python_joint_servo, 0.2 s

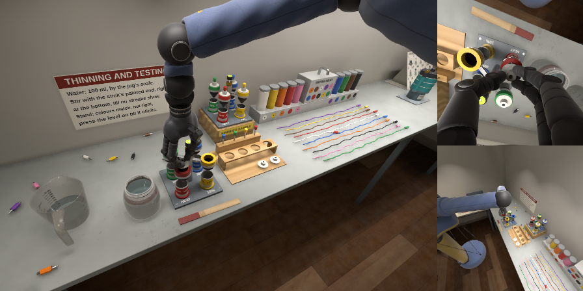R joints 103 43 -117 109 -70 2 65, 724 -262 194, 1 0 -100, 2 100 0, 10, tips 0 -19 176, 15 13 177, -15 14 177. Torso joints 832. Base. Camera 280 45 695, 53 -57 -63, -69 -72 7
arm.servo_j([1.800, 0.752, -2.041, 1.903, -1.224, 0.041, 1.139])
arm.gripper.move(0.010)
arm.move_thumb(0.000, -0.019, 0.176)
arm.move_index(0.015, 0.013, 0.177)
arm.move_middle(-0.015, 0.014, 0.177)
torso.move(0.832)
base.move(0.000, 0.000, 0.000)

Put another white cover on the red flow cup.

arm.servo_j([1.795, 0.730, -2.039, 1.858, -1.250, 0.112, 1.116])
arm.gripper.move(0.000)
arm.move_thumb(0.000, -0.013, 0.174)
arm.move_index(0.015, 0.011, 0.176)
arm.move_middle(-0.015, 0.010, 0.176)
